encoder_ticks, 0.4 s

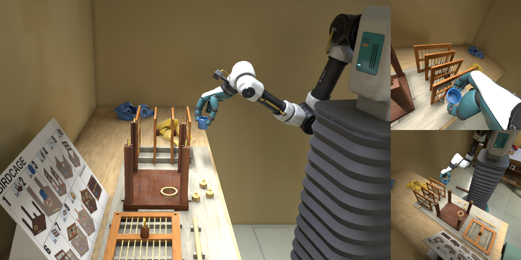R joints 2 14 120 -15 -92 70, 431 -354 193, 28 13 -95, 42 -91 0, 34, tips 15 22 125, 24 71 126, 6 71 126, -10 41 62, -21 40 56. Torso joints 446. Base. Camera 818 866 621, -26 -90 -34, -96 26 5
2075,2203,3408,1881,998,2843,34,15,22,125,24,71,126,6,71,126,-10,41,62,-21,40,56,446,0,0,2048

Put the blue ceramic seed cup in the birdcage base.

2077,2207,3403,1885,1001,2845,20,16,24,125,24,68,125,6,69,125,-10,41,62,-21,40,57,446,-52,12,2182
